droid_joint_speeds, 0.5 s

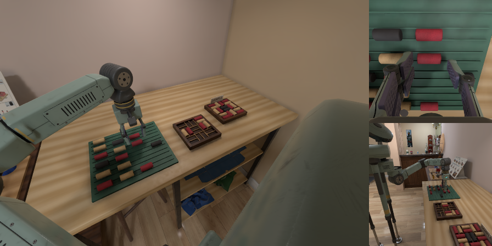R joints -30 105 78 106 73 97 117, 649 -198 61, 0 0 -100, -26 -97 0, 54. Torso joints 596. Base. Camera 217 -59 474, 55 -53 -65, -70 -72 0

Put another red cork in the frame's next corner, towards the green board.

[-0.01, -0.02, 0.02, 0.02, 0.02, -0.02, 0.00, 0.55, 0.000, 0.000, 0.000, 0.000]
